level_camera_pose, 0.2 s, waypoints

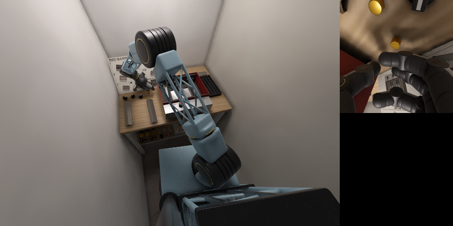R -187 747 754, 41 87 26, -78 19 59, 19, tips 0 -41 176, 30 -16 151, 0 2 172, -30 -23 134. Base. Camera 794, 0 84 54, 100 0 0
R453687438541587526422519559019t500500500i500500500m500500500r500500500 B500500500

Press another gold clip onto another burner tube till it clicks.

R452688437541587526422519559019
